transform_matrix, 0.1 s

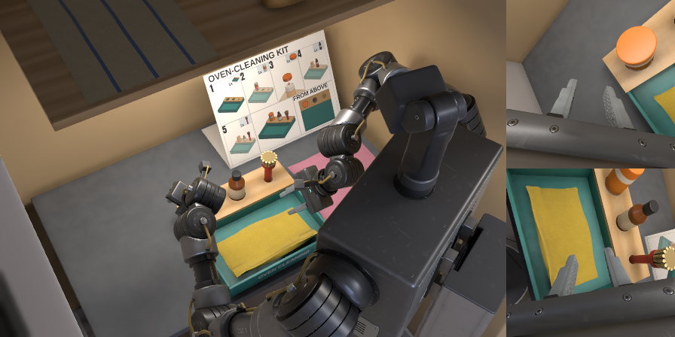R 385 -167 971, 57 22 -79, 80 -38 47, 40. L 603 17 991, 59 -16 -79, -79 -28 -54, 40. Base. Camera -112 699 2306, 37 -52 -77, -81 -59 1
right matrix: 0.197 0.796 0.572 0.385 0.898 -0.380 0.221 -0.167 0.393 0.470 -0.790 0.971; gripper: 0.040
left matrix: 0.128 -0.794 0.594 0.603 -0.947 -0.275 -0.163 0.017 0.293 -0.542 -0.788 0.991; gripper: 0.040
base: 0.000 0.000 0.000

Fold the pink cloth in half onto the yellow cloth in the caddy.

right matrix: 0.197 0.797 0.572 0.385 0.898 -0.380 0.221 -0.168 0.393 0.470 -0.790 0.971
left matrix: 0.066 -0.801 0.595 0.609 -0.961 -0.212 -0.178 0.017 0.269 -0.560 -0.784 0.992
